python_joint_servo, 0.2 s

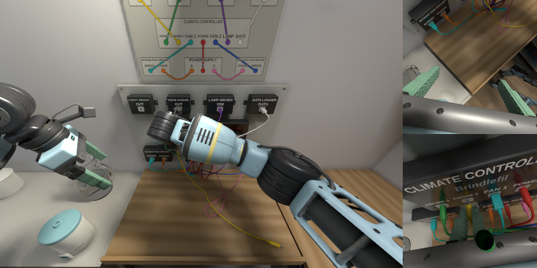R joints 103 -7 -76 70 36 -88 71, 623 98 244, 68 0 -74, 0 -100 0, 10. L joints 84 59 -34 123 94 -102 3, 427 268 302, 22 -30 -93, -81 -58 0, 110. Torso joints 447. Base. Head 0 34. Camera 177 0 580, 83 0 -55, 0 -100 0
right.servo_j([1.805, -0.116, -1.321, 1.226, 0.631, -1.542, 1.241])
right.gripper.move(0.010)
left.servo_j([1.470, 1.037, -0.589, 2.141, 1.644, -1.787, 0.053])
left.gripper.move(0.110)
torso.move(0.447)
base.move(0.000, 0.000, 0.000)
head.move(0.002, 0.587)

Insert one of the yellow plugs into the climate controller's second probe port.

right.servo_j([1.808, -0.127, -1.317, 1.174, 0.630, -1.506, 1.213])
right.gripper.move(0.000)
left.servo_j([1.469, 1.036, -0.591, 2.136, 1.642, -1.787, 0.050])
head.move(0.002, 0.586)
